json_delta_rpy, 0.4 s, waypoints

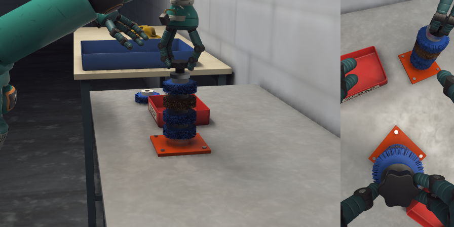R 596 -103 226, -1 0 -100, -64 77 1, 39, tips 0 -29 145, 12 28 147, -12 27 146. L 512 63 260, 66 -39 -65, -51 -86 0, 104, tips 0 61 145, 12 -60 147, -12 -60 147. Base. Camera 222 -1274 464, 27 92 -29, 96 -28 0

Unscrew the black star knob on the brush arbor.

{"right": {"position": {"x": -1.0, "y": -0.1, "z": 2.0}, "rotation": {"roll": 0.2, "pitch": -0.2, "yaw": 50.4}, "grip": 0.19, "thumb": {"thumb_x": 0.0, "thumb_y": 13.8, "thumb_z": -4.1}, "index": {"index_x": 0.0, "index_y": -10.6, "index_z": -2.7}, "middle": {"middle_x": 0.0, "middle_y": -9.3, "middle_z": -2.5}}, "left": {"position": {"x": -0.4, "y": 0.0, "z": 0.4}, "thumb": {"thumb_x": 0.0, "thumb_y": 0.3, "thumb_z": 0.6}, "index": {"index_x": 0.0, "index_y": -0.4, "index_z": -0.1}, "middle": {"middle_x": 0.0, "middle_y": -0.4, "middle_z": -0.1}}}
